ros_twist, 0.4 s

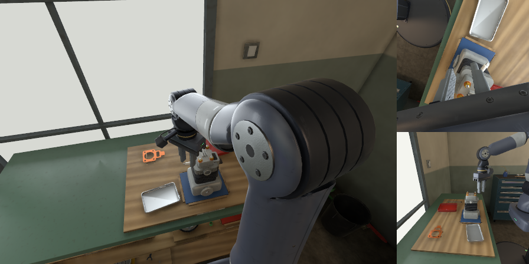R 431 68 273, -1 0 -100, 75 67 -1, 30. Base. Camera 23 134 757, 73 -18 -65, -24 -97 0

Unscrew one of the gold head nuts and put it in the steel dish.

twist: {linear: {x: 0.076, y: -0.111, z: -0.021}, angular: {x: 0.01, y: 0.01, z: -0.45}}
gripper: {position: 0.030}
cmd_vel: {linear: {x: 0.000, y: 0.000}, angular: {z: 0.000}}
